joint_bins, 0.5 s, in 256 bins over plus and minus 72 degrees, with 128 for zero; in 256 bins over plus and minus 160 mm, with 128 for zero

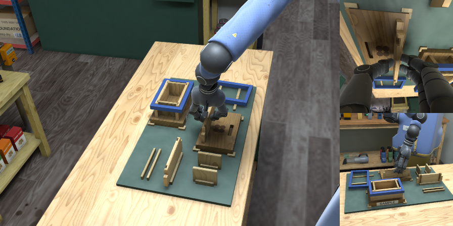R joints 130 0 -117 111 -71 17 158, 665 88 94, 27 -24 -93, 79 60 8, 11, tips 0 -16 176, 15 17 178, -15 17 178. Torso joints 482. Base. Camera -163 812 993, 65 -44 -62, -60 -79 -7

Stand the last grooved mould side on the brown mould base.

129 131 136 122 132 140 125 61 128 117 128 128 137 128 128 136 128 128 128 128 128
